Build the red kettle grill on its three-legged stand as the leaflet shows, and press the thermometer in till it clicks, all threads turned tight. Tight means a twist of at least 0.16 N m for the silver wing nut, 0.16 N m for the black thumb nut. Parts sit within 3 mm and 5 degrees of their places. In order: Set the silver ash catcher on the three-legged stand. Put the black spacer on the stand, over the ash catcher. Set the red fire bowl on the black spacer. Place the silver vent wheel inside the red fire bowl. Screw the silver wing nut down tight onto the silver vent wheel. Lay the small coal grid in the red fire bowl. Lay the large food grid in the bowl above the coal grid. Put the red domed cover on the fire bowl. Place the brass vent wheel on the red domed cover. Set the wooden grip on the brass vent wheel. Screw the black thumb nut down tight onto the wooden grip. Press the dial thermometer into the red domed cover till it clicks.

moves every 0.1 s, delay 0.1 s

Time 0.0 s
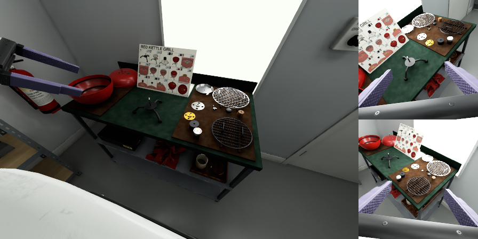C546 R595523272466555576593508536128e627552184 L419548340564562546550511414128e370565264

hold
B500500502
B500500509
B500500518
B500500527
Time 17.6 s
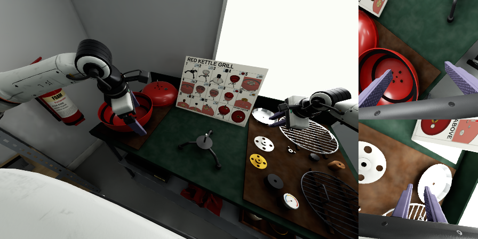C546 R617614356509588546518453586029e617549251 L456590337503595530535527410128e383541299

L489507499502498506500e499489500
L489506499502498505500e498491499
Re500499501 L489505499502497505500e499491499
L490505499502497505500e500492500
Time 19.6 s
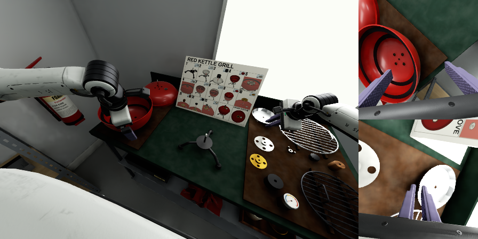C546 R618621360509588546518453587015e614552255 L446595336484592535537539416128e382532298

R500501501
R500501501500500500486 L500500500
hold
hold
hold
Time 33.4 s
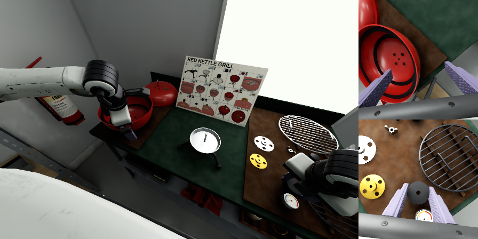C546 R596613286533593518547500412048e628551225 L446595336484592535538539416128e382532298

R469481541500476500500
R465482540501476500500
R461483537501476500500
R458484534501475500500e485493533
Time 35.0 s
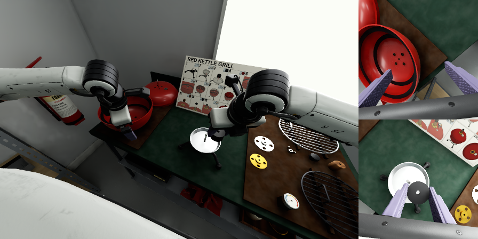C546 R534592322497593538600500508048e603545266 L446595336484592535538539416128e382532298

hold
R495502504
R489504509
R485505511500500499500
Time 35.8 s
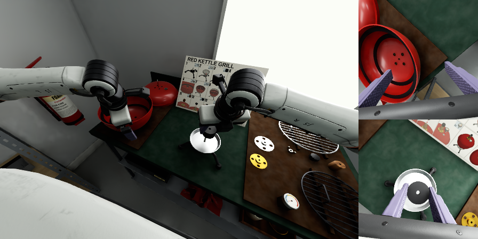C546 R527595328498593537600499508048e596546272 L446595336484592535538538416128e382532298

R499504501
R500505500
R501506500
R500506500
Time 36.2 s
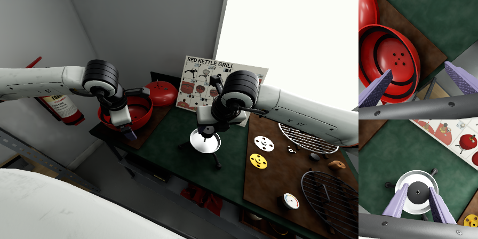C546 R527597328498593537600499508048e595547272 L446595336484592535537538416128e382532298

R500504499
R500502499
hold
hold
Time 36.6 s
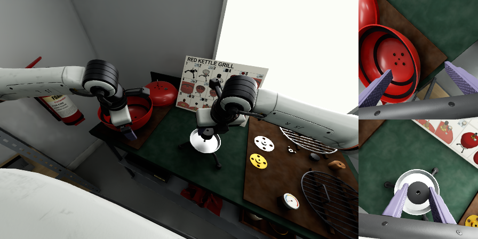C546 R527598328498593537600499508048e595547272 L446595336484592535538538416128e382532298

hold
R500509500 L499502501500500500482
R500519501 L499503502500501500463
R500522501 L499504502
R500521500 L499504501500500500460
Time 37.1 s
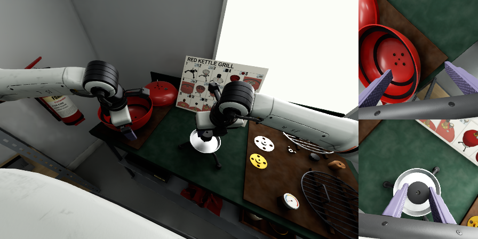C546 R527604328498593537600499508048e595551271 L445595337485592535537539415126e382533298

R500516500 L498504501500500500460
R500510500 L498504502500500500461
R500505500 L499504502
R500502500500500500516 L499504502500500500484
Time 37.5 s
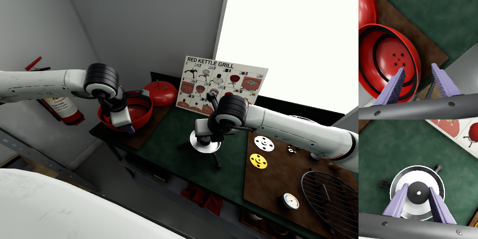C546 R527610328498593537600499508048e595554271 L445597338485592535537538415054e382533297

L499504502
L499506503500500500497
L497515506
L495524510500500500497
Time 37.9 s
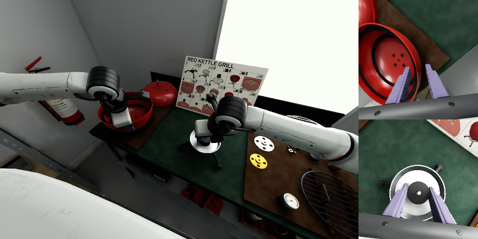C546 R527610329498593537600499508064e595554271 L444600339485592535537539415036e382535297

L495530512
L495531512
L496524509
R500498500 L497515506
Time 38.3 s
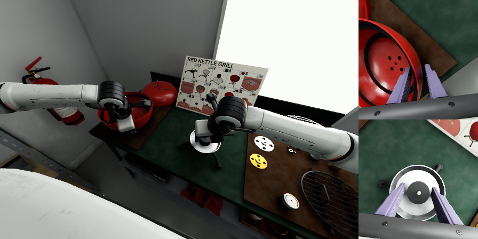C546 R527610328498593537600499508064e595554271 L442613344484592535537538415033e382538298

R500488498 L499507503
R501478496 L500502501500500500467
R506473494499500500500
R512472494499499500500
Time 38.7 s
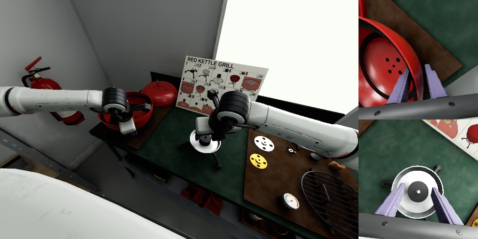C546 R527605328498593537600499508064e596551271 L441616345484592535537538415033e382539298

R526479495
R540486496499499500500
R550494497499498500500 L500500499
R556501499499498500500
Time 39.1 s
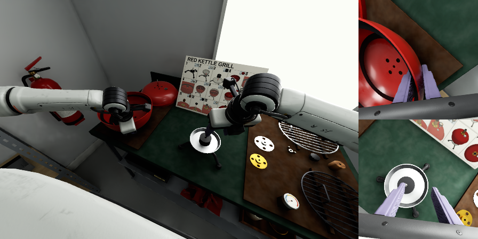C546 R538596325497593536600500509064e605547265 L441616345484592535536538415019e382539298

R558506501499498500500
R558509503500498500497
R558511504500498500500e521501467
R557513505e516499472
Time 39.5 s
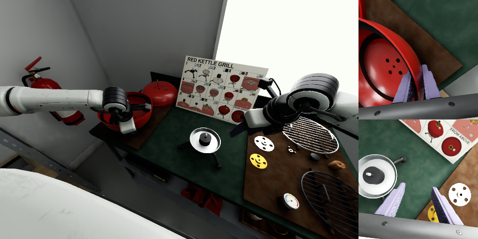C546 R567598326495593535599500513064e621548246 L441616345484592535536538415019e382539298

R556516506499499499500
R553518507499498499500
R545518507
R536518506500499500500
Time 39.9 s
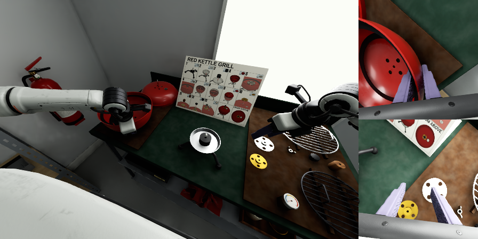C546 R591606329494594534599500516061e625549237 L441616345484592535536538415019e382539298

R523516505
R513513504
R506507502
hold
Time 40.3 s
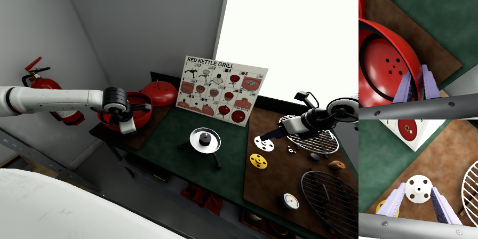C546 R600612331494594533599501517061e625551236 L441616345484592535536538415019e382539298

hold
L502490500501503499500
L505479500501508499500
L515470503503517500500
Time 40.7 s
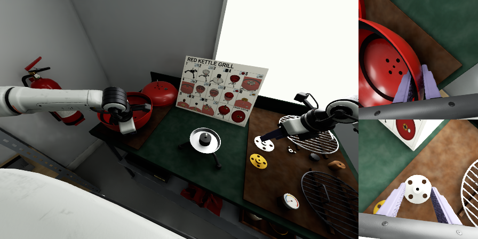C546 R600612331494594534599500516061e625551236 L442615344486593534535537414019e382539297

L525464503504525502500e500489500
L531466503504529501500e504488503
L533470502504529501500
L534473501503529501500
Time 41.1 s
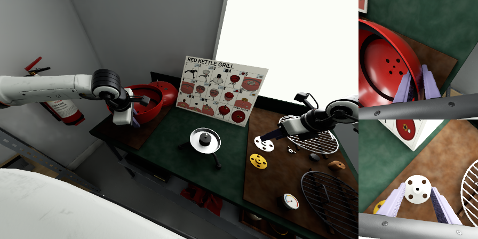C546 R600612331494594534599500516061e625551236 L451602345499593536503536407019e381535296

L535473501503529500500
L535473501503529499500
L536473500504529499500
L536474500504529499500
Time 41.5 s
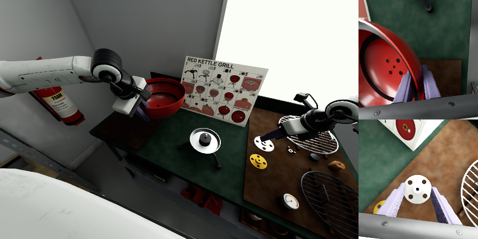C546 R600613331494594534599500516061e625551236 L467592345515594532460535415019e385532301

L535475500504529499500e515490511
L535475499503528498500e516489511
L533476499503527498500e516492511
L529479499503524497500e516495510
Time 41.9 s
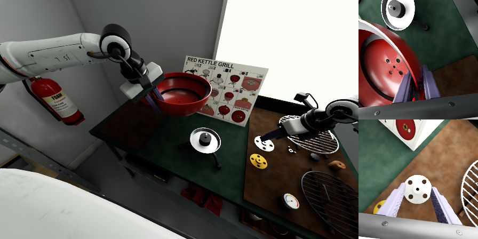C546 R600612331494594534599500516061e625551236 L484580345529594520423535446019e395526309

L524483499502519497500e513496508
L517487499502513497500e509497505
L511490499502508497500e504499502
L506494500502504497500e500501500
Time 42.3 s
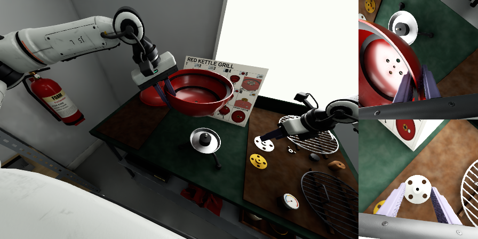C546 R600612331494594534599500516061e625551236 L493575344533594512412535468019e401525312

Le496501498
hold
L500497500501500496500
hold
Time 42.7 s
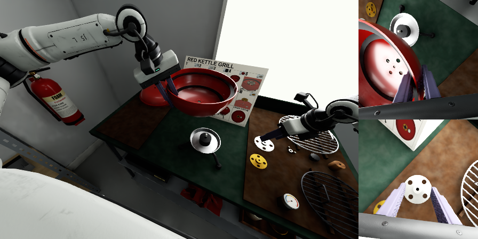C546 R600612331494594534599500516061e625551236 L495574344534593512411536471019e402524312

hold
L500497499502500497500
hold
hold
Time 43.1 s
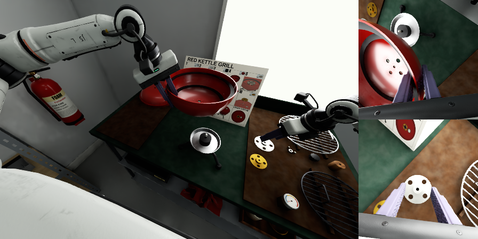C546 R600612331494594534599500516061e625551236 L494574344535593512411537472019e401525312

hold
hold
L504502492501500497500
L507508482
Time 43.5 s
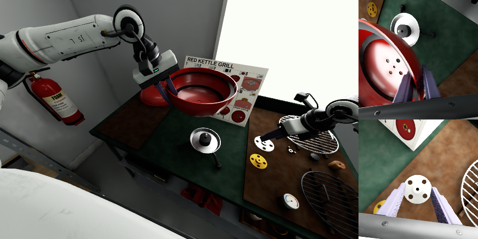C546 R600612331494594534599500516061e625551236 L495574344535593513412537472019e401525312

L509513474
L511514471500501496500
L511515469
L511515470501501497500
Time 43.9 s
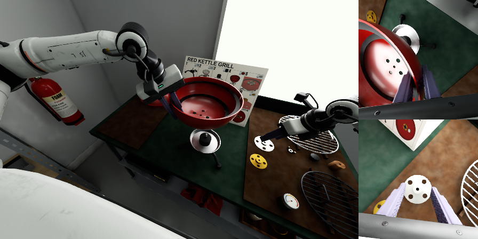C546 R600612331494594534599500516061e625551236 L499582331536592513412538472019e401527312

L510513471501501497500
L509511474
L507507482e506500502
Re501499501 L504504489e504499501
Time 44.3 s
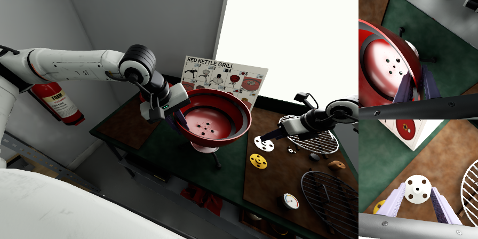C546 R600613331494594534599500516061e625551236 L503590320536592513412538472019e404529314

L502502495e501500500
Re501502500 L500501499e499503498
L501497501
hold
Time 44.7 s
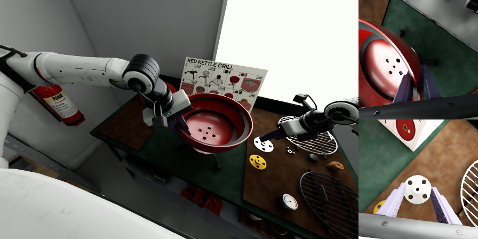C546 R600613331494594534599500516061e625551236 L503591319536592512412538472019e404528314

hold
hold
hold
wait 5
L501498500
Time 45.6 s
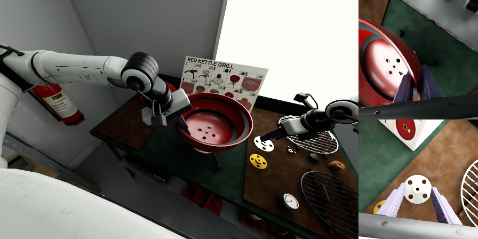C546 R600613331494594534599500516061e625551236 L504590319536592512412539473019e404528314

L501500499
L500501499
L500501500
L500501500
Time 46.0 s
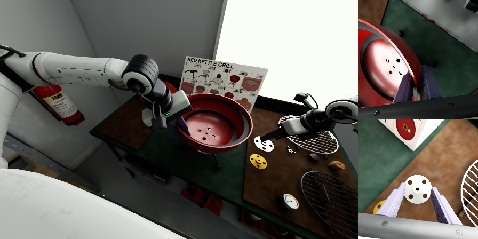C546 R600613331494594534599500516061e625551236 L504592319537592512412539473019e404529314

L501501500
L501502500
L500501500
L500499500
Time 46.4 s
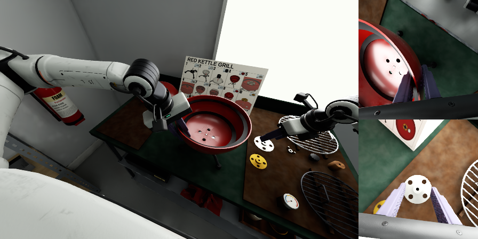C546 R600613331494594534599500516061e625551236 L504594319536592512412538473019e404530314

hold
hold
R499507501500500500486 L500502500
R499514502500500500479 L500507500
R499517502 L500507500501501498500
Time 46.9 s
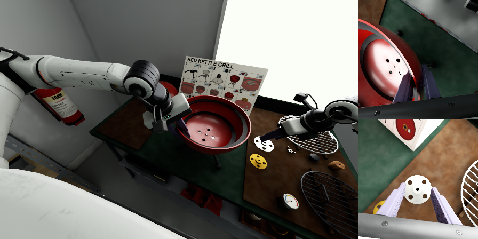C546 R600614331494594534599500516061e625551236 L504594319537592513412539473019e404530315

R499515503500500500475 L501504500
R499513502
R500509501 L501500500500500500517
L501499500500500500500
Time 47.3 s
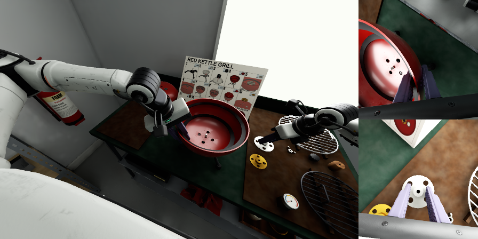C546 R599621332494594533599500516036e623554237 L504598319536592512412538473019e404532315

hold
R500500500
R500500500
hold
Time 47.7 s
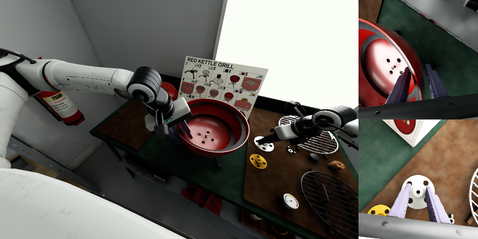C546 R600622332494594533599500516036e623554238 L504597319536592513411538474036e405532315

R500500500500500500476
hold
hold
hold
hold
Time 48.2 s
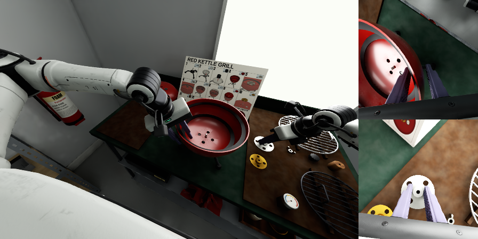C546 R600622332494594533599500516024e623554238 L504597319536592512412538474036e404532315

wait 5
L499499500
L496490499
L492480497
L490473496
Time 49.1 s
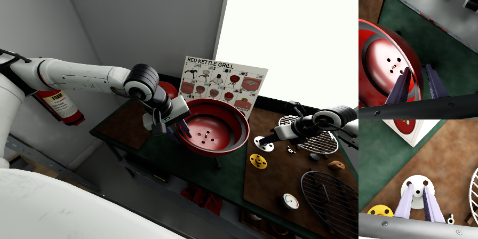C546 R600622332494594533599500516024e623554238 L502593318537592513412539473036e402530314

L488471496
L488470496
L488471499500499500500e487486490
L487477508499494498500e485491488
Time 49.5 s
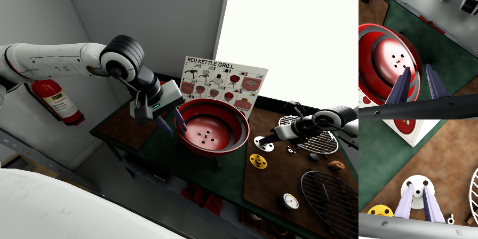C546 R600622332494594533599500516024e623554238 L497580317537592513412539473036e397525310

L486484519497487495500
L485491532495480491500
L483497543494476489500
L483501549494473488500
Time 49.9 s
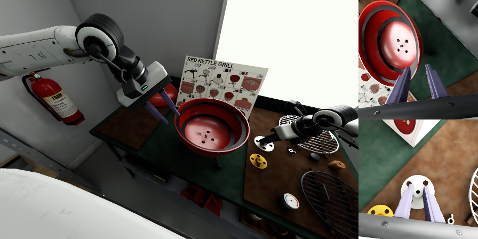C546 R600621332494594533599500516024e623554238 L490575330543588518428546448036e388527303

L484503550494472488500
L485504550495473489500
L485505551495473489500
L486505551495472488500
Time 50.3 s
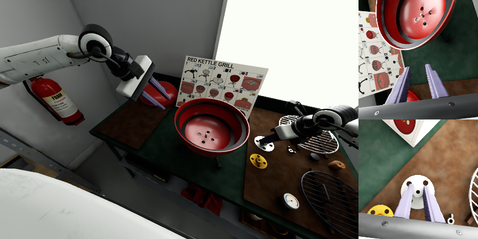C546 R600621332494594533599500516024e623554238 L483576353549582530465549420036e384532299

L485505551495472488500
L485506551495472488500e502501502
L486507551495472488503
L487507551495472488500
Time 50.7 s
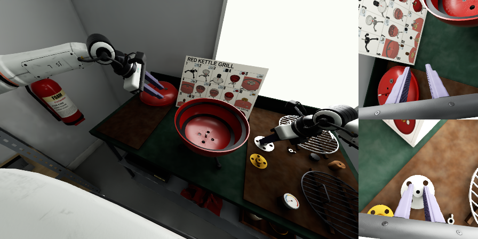C546 R600621332494594533599500516024e623554238 L477579372548577542506545411036e384533300

L487508551494472488500
L487508551495472488500
L487509550495473488500
L488510550495473488500
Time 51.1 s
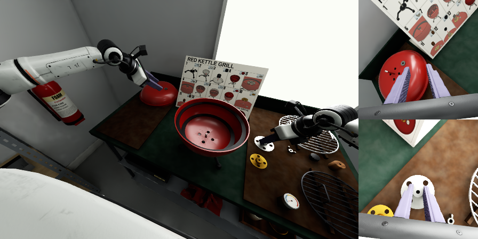C546 R600621332494594533599500516024e623554238 L470583398540573556555529422039e391535306

L489511550495472488500
L489513549495472488500e530502519
L490514546495474489500
L493515539496477491500
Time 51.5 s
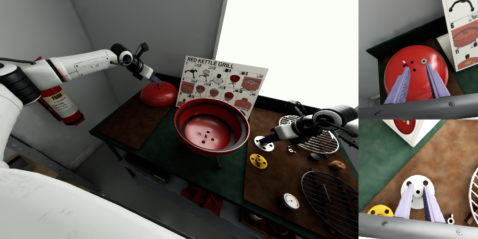C546 R600621332494594533599500516024e623554238 L464589419528572563586511450039e403537314

L496516530497481492503
L499512520498486494500
L500508512499491497500
R500500500 L501503506500496499500
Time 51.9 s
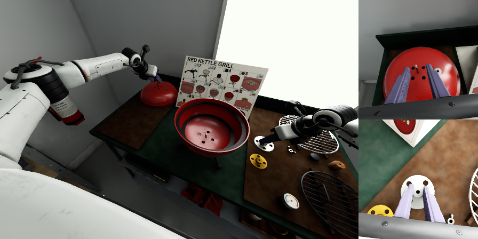C546 R600621332494594533599500516024e623554238 L462595429521572566595501469040e411540318

L501501502
hold
hold
hold
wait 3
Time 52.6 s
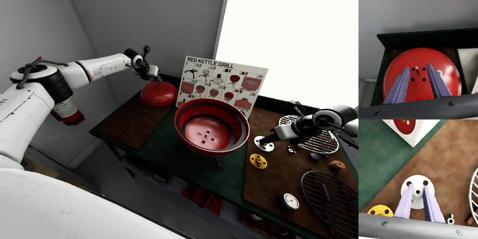C546 R600621332494594533599500516024e623554238 L463595430520572566596500471042e414540319

L499500500
L499500501
hold
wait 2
R500488500
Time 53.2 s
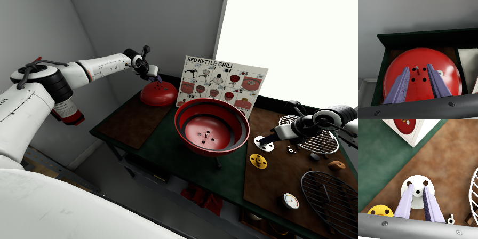C546 R600621332494594533599500516024e623554238 L462595430520572566596500471042e414540319

R498474500
R494459500
R489451499500501500500
R483447498
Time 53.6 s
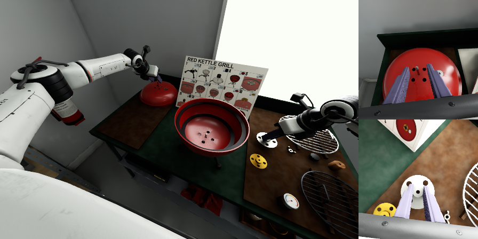C546 R598608332494594534599500516024e624549238 L462595430520572566596500471042e414540319

R478448497500501500500
R473451497
R468455497499501500500
R462458496499502500500e490478520 Le500501500
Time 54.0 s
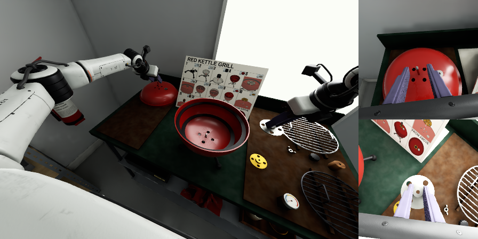C546 R587585331495594534599500514024e622540244 L462595430520572566596501471042e414540319

R458463495
R454470495500501500500
R450478495
R448490494500501500500
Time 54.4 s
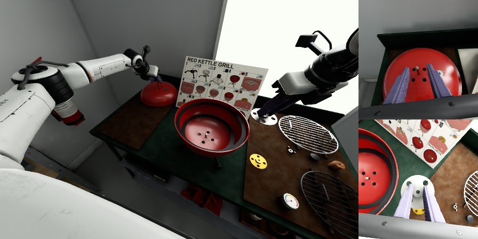C546 R571572329496594534599500512024e618534252 L462595430520572566596500471042e414541319

R449500494500501501500
R456508495500501501500
R465513496
R476514498
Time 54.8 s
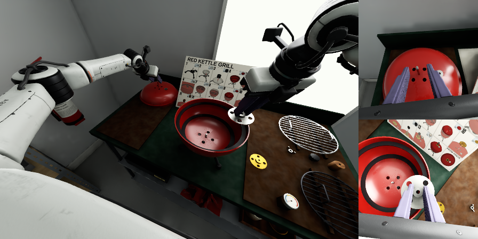C546 R547571326497594534599500510024e607532264 L462595430520572566596500471042e414541319

R486510499500501500500
R493505499
hold
hold
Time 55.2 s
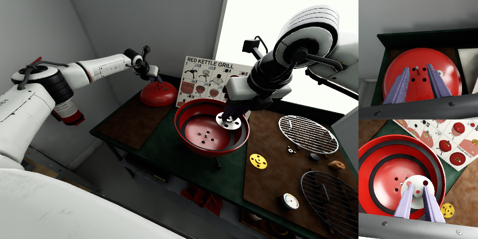C546 R541575326497594534600500509024e605533266 L462595430520572566596500471042e414541319

hold
R494510501
R486520502
R480526503500499501500
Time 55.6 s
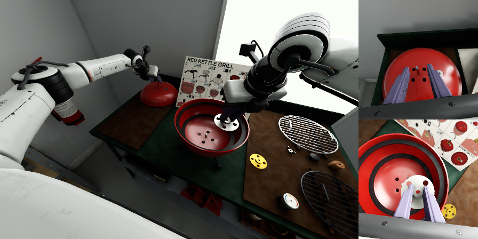C546 R540578326497594534600500509024e604534266 L462595430520572566596500471042e414541319

R479529504
R479530503
R480526503
R485519502
